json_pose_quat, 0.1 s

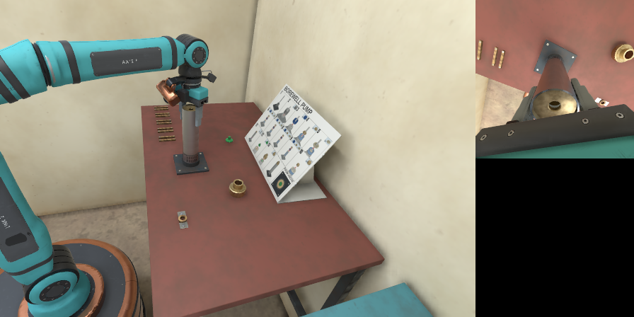R 472 333 195, 0 0 -100, 81 -59 0, 58. Camera 559 -475 624, 9 81 -58, 99 -4 11
{"arm": {"position": [0.472, 0.333, 0.195], "rotation": [0.000, 0.890, 0.455, 0.000], "gripper": 0.058}}

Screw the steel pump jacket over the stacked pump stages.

{"arm": {"rotation": [0.000, 0.890, 0.456, -0.001], "gripper": 0.073}}
